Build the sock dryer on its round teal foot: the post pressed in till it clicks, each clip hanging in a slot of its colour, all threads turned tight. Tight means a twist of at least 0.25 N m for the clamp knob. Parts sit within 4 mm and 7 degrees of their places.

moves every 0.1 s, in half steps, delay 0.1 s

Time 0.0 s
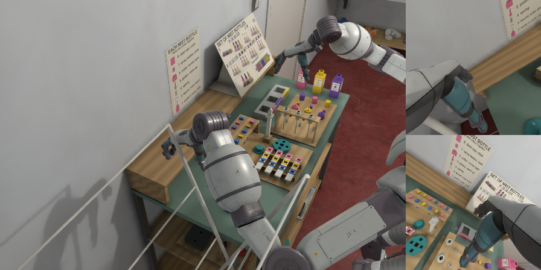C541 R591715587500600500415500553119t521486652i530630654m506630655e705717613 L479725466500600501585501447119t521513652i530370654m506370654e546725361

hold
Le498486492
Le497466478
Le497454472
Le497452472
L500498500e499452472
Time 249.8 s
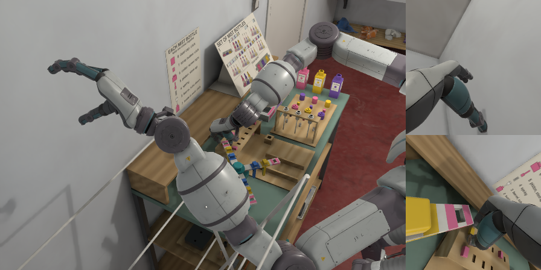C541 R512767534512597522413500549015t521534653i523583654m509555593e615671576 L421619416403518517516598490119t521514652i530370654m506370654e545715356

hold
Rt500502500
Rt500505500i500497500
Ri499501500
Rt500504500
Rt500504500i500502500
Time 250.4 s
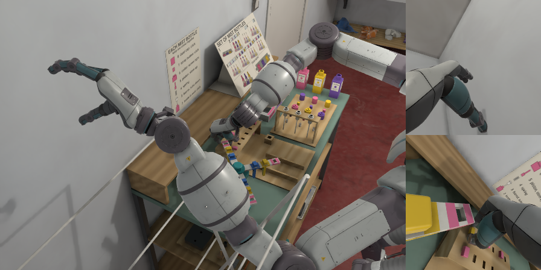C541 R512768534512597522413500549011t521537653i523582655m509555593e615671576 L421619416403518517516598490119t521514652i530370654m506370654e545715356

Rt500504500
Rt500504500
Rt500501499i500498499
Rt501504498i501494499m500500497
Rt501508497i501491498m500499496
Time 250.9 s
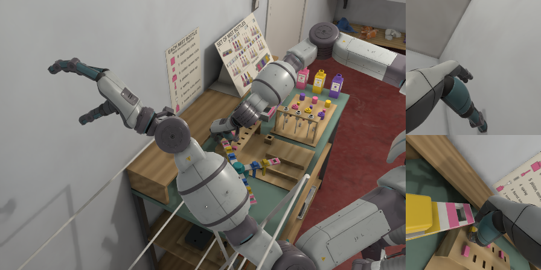C541 R513768534512597522413500549007t521542653i523583654m509555593e615671576 L421619416403518517516598490119t521514652i530370654m506370654e545715356

Rm500500496
Rm500500496
Rm500500496
Rm500500496
Ri501493499m500500496
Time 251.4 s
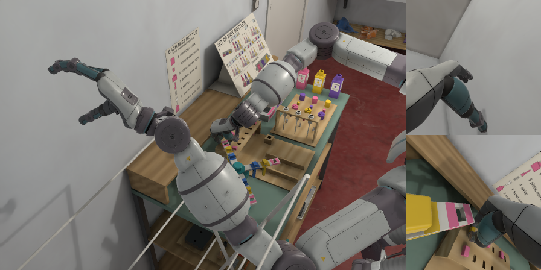C541 R513768534512597522413500549004t522543652i523580654m509555586e615671576 L421619416403518517516598490119t521514652i530370654m506370654e545715356

Rm500500496
hold
Rt501505499i501495499m500500498
Rt500502500i500498500m500500501
Rt500499500i500501500m500500502
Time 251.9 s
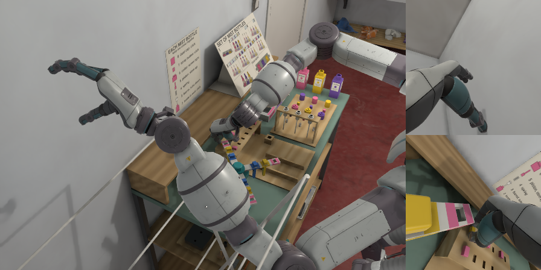C541 R513768534512597522413500549004t522543652i523580654m509555581e615671576 L421619416403518517516598490119t521514652i530370654m506370654e545715356

hold
Ri500501500
Rt500499500i500501500
hold
hold
R500496500i499501500
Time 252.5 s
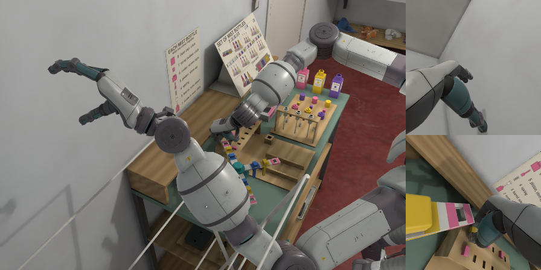C541 R513768534512597522413500549007t521541652i523582654m509555583e615671576 L421619416403518517516598490119t521514652i530370654m506370654e545715356

R500476500
R500456500t500497500i500501500m500500502
R504454504t500494500m500500503
R510466507e515474511
R508484506t500496501i500499501m500500503
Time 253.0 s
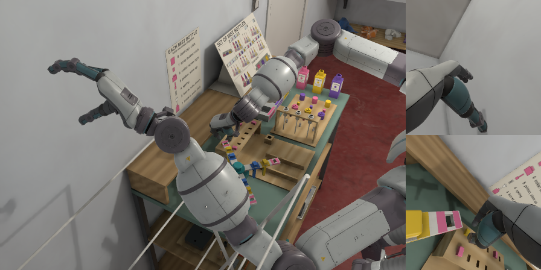C541 R513760534512597522413500550010t521538652i523583654m509554585e616668577 L421619416403518517516598490119t521514652i530370654m506370654e545715356

R504502502i500499500m500500503
hold
Rt501499500m500500503
Rm500500503
Rt500499500m500500503
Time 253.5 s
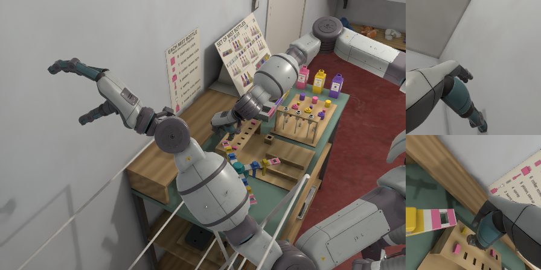C541 R514759535512597522413500549014t521534653i523583654m509554589e617666578 L421619416403518517516598490119t521514652i530370654m506370654e545715356

Rm500500503
hold
hold
R494518500
R490534497
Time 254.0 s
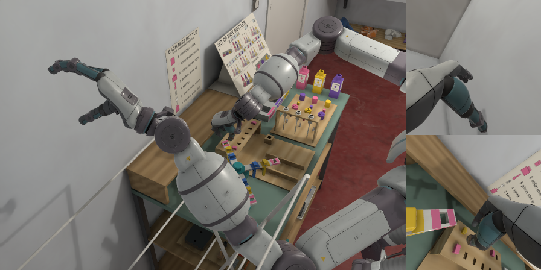C541 R514759535512597522413500549015t521533653i523583654m509554593e617666578 L421619416403518517516598490119t521514652i530370654m506370654e545715356

R492540498
R496530500
R500522500
R500512500e500502500
Re500498500
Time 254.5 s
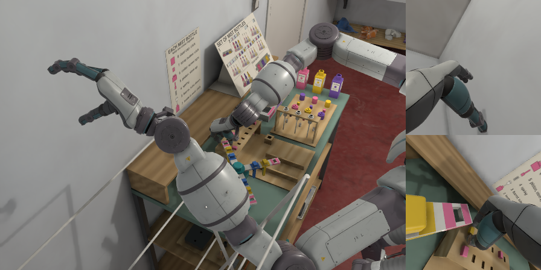C541 R513768535512597522413500549015t521533653i523583654m509554593e615672576 L421619416403518517516598490119t521514652i530370654m506370654e545715356

hold
R500502500498500500500
Rt501502500
Rt500505500i500497500
hold
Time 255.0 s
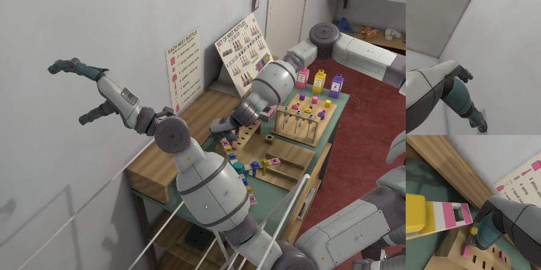C541 R513768535512597521413500549014t521534653i523583654m509554593e615672577 L421619416403518517516598490119t521514652i530370654m506370654e545715356

Rt501505500i500501500
Rt501505500
hold
Rt501505500
Rt501505500
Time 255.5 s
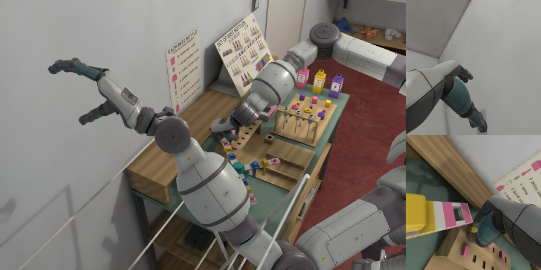C541 R513768535512597521413500549009t521540653i523583655m509554593e615672577 L421619416403518517516598490119t521514652i530370654m506370654e545715356

Rt501505500
Rt501502499i500499500
Rt501505498i500494499m500500498
Rt501508497i501490498m500499496
Rt501509497i501489497
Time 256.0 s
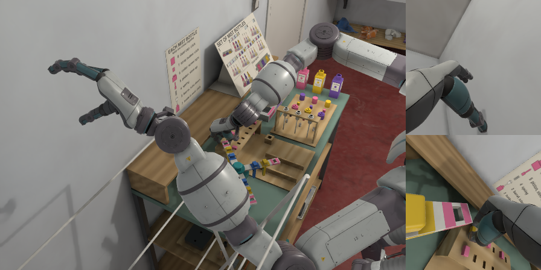C541 R512768535512597521413500549005t521544653i523584655m509554592e615672577 L421619416403518517516598490119t521514652i530370654m506370654e545715356

Rm500500496
Rm500500496
Rt502509498m500500496
Rm500500496
R500500500m500500496
